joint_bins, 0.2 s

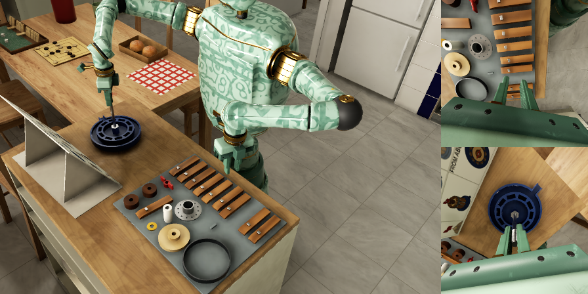R joints 116 50 -117 105 126 -91 117, 466 -265 174, 1 -1 -100, -63 -78 0, 11. L joints 117 67 -113 124 -115 99 -85, 383 300 180, 0 -1 -100, -95 32 0, 24. Torso joints 378. Base. Camera 1035 870 1033, -54 -52 -66, -71 70 4

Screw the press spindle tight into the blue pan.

128 127 128 128 128 128 128 60 128 128 128 128 128 128 128 56 128 128 128 128
